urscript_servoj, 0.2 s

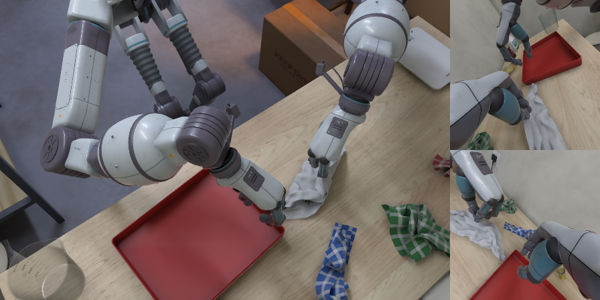R joints 101 40 -37 98 60 -91 16, 844 -224 980, 0 1 -100, 93 38 0, 27, tips 22 34 153, 30 81 154, 6 82 154. L joints 124 30 -76 88 91 -65 -10, 835 -27 951, 5 2 -100, -41 91 0, 0, tips 19 -50 154, 30 -58 154, 4 -59 154. Torso joints 277. Base. Camera 1067 -472 1790, -41 29 -87, 58 81 0
servoj([1.7578, 0.7031, -0.6371, 1.7045, 1.0491, -1.5902, 0.2808]) # right
rq_move(198) # right
set_thumb([0.022, 0.034, 0.153]) # right
set_index([0.030, 0.081, 0.154]) # right
set_middle([0.006, 0.082, 0.154]) # right
servoj([2.1684, 0.5308, -1.3300, 1.5291, 1.5871, -1.1420, -0.1793]) # left
rq_move(255) # left
set_thumb([0.019, -0.050, 0.154]) # left
set_index([0.030, -0.058, 0.154]) # left
set_middle([0.004, -0.059, 0.154]) # left
set_torso([0.277])
set_base([0.000, 0.000, 0.0000])

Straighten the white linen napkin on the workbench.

rq_move(197) # right
set_thumb([0.021, 0.034, 0.153]) # right
servoj([2.1581, 0.5439, -1.3421, 1.6013, 1.5372, -1.1256, -0.1205]) # left
set_thumb([0.026, -0.085, 0.138]) # left
set_index([0.029, -0.038, 0.144]) # left
set_middle([0.007, -0.049, 0.148]) # left
